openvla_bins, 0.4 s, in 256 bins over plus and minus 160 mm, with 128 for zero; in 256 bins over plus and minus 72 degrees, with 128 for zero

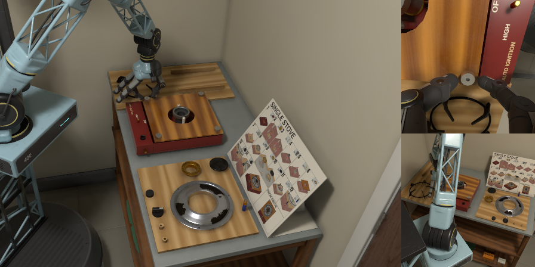R -226 -165 1902, -8 75 66, -95 15 -29, 31, tips 0 -28 176, 30 125 157, 0 26 178, -30 125 157. Base. Camera 1247, 8 -75 -65

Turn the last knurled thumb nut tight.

128 130 130 128 128 128 32 128 132 128 128 128 128 128 122 128 128 128 128 128 128 128
